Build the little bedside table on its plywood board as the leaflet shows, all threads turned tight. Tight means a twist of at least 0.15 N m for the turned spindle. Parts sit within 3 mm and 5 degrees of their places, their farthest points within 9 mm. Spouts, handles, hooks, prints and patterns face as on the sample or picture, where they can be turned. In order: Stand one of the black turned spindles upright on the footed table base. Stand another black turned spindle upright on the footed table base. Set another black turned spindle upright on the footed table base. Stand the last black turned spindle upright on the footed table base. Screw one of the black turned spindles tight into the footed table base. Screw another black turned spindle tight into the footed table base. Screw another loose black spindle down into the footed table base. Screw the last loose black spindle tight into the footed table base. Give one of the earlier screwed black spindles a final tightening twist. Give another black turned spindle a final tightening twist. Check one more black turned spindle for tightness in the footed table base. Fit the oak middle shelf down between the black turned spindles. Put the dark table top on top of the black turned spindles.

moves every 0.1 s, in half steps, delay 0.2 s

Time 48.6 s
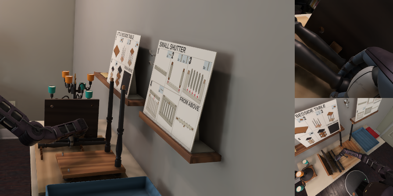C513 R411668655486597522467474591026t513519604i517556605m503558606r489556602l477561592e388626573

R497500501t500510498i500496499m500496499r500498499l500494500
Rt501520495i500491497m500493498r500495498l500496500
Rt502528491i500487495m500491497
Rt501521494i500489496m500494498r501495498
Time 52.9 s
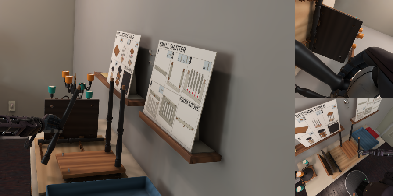C513 R414622582579534552450487585019t513522604i518551604m504556605r490552602l477550591e359585488

R523470432510504463500e426560498
R520476445509504469500e445558506
R514482463508502477500i499491497l501500500e464544508
R508490482e482528507
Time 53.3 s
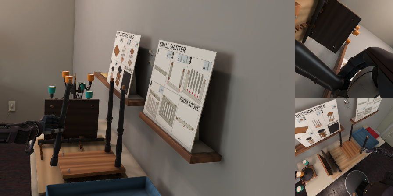C513 R419616568585511551449494586019t513522604i518551604m504556605r490552602l477550591e345594486

Re492512503
hold
hold
hold
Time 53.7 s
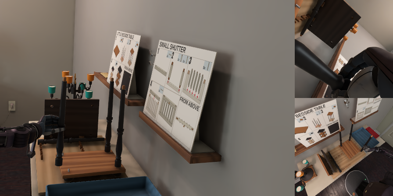C513 R420614564586503551449495586019t513522604i518551605m504556605r490553602l478551591e340600487

hold
R501500503
R503500503
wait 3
R511506514499500497500
